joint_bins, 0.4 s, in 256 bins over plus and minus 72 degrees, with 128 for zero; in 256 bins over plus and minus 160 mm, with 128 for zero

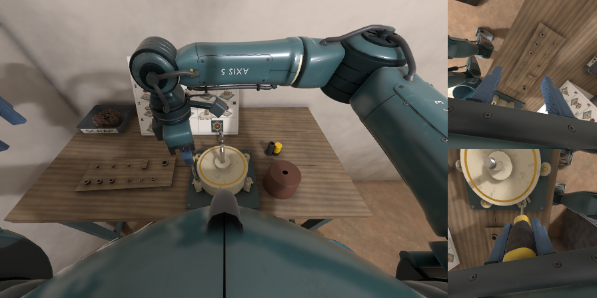R joints 98 -1 -88 95 -82 93 -10, 346 89 186, 0 -4 -100, -96 -27 1, 29. L joints 135 86 -103 119 -71 115 -33, 311 389 298, 1 0 -100, 94 34 1, 62. Torso joints 389. Base. Head 0 50. Camera 106 0 492, 64 0 -77, 0 -100 0

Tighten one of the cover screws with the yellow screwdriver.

130 128 126 126 131 125 193 1 128 128 128 128 128 128 128 143 128 128 128 128 128 128
